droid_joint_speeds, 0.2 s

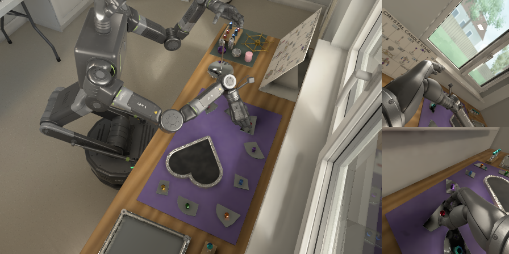R joints 75 18 -61 71 12 -100 131, 706 -208 37, 52 4 -86, 8 -100 1, 17, tips 15 25 125, 15 70 125, 6 44 74, -10 40 66, -22 39 60. L joints 56 14 5 102 72 -74 59, 582 123 331, 0 -100 -5, -100 0 -5, 96, tips 15 12 123, 21 -106 124, 4 -106 125, -13 -107 122, -28 -104 102. Torso joints 171. Base. Camera 468 -1047 1193, -2 57 -82, 100 5 1

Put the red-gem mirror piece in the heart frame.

[-0.05, -0.01, -0.01, -0.04, -0.03, 0.06, 0.03, 0.89, 0.000, 0.018, 0.000, 0.001, -0.020, 0.000, 0.000, 0.000, 0.000, 0.000, 0.000, 0.000, 0.000, 0.000, 0.000, 0.00, 0.00, 0.00, 0.00, 0.00, 0.00, 0.00, 0.00, 0.000, 0.000, 0.000, 0.000, 0.000, 0.000, 0.000, 0.000, 0.000, 0.000, 0.000, 0.000, 0.000, 0.000, 0.000, 0.000, 0.000, 0.000, 0.00]
